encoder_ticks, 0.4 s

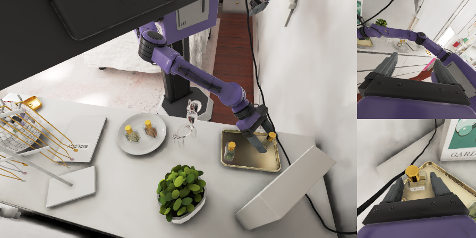R joints 92 22 66 57 57 27 43, 802 -145 46, 80 19 -57, 23 -97 0, 70. L joints 145 95 45 141 154 46 -60, 347 108 291, 10 -99 -7, -93 -11 35, 94. Torso joints 664. Camera 918 -541 619, -53 27 -80, 53 85 -7
3095,2301,2800,2697,2694,2357,2534,70,3693,3135,2565,3650,3803,2567,1360,94,664

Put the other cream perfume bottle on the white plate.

3093,2299,2800,2692,2696,2355,2532,44,3694,3134,2565,3649,3803,2567,1359,94,664
